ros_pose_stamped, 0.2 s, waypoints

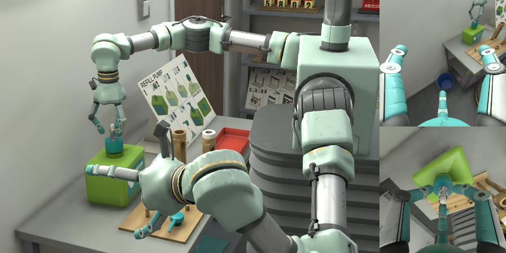R 631 -84 222, 0 0 -100, -91 -41 0, 46, tips 0 -30 146, 27 16 146, -27 15 146. L 371 478 372, 73 -54 -42, -44 -84 31, 142, tips 0 82 147, 71 -41 147, -71 -41 147. Base. Camera 104 1199 813, 20 -90 -40, -98 -22 -1
right_pose: {position: {x: 0.6314, y: -0.0841, z: 0.2215}, orientation: {x: -0.840, y: 0.543, z: -0.001, w: 0.002}}
right_gripper: {position: 0.0455}
right_thumb: {thumb_x: 0.0000, thumb_y: -0.0298, thumb_z: 0.1464}
right_index: {index_x: 0.0270, index_y: 0.0158, index_z: 0.1465}
right_middle: {middle_x: -0.0270, middle_y: 0.0155, middle_z: 0.1465}
left_pose: {position: {x: 0.3705, y: 0.4785, z: 0.3716}, orientation: {x: 0.834, y: -0.116, z: 0.476, w: 0.255}}
left_gripper: {position: 0.1421}
left_thumb: {thumb_x: 0.0000, thumb_y: 0.0820, thumb_z: 0.1466}
left_index: {index_x: 0.0711, index_y: -0.0410, index_z: 0.1465}
left_middle: {middle_x: -0.0711, middle_y: -0.0410, middle_z: 0.1465}
base: {forward: 0.0000, left: 0.0000, turn_left: 0.000}

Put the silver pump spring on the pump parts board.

right_pose: {position: {x: 0.6304, y: -0.0841, z: 0.2136}, orientation: {x: -0.840, y: 0.543, z: -0.001, w: 0.002}}
right_gripper: {position: 0.0353}
right_thumb: {thumb_x: 0.0000, thumb_y: -0.0275, thumb_z: 0.1454}
right_index: {index_x: 0.0231, index_y: 0.0134, index_z: 0.1450}
right_middle: {middle_x: -0.0231, middle_y: 0.0131, middle_z: 0.1450}
left_pose: {position: {x: 0.3702, y: 0.4786, z: 0.3717}, orientation: {x: 0.834, y: -0.117, z: 0.476, w: 0.254}}
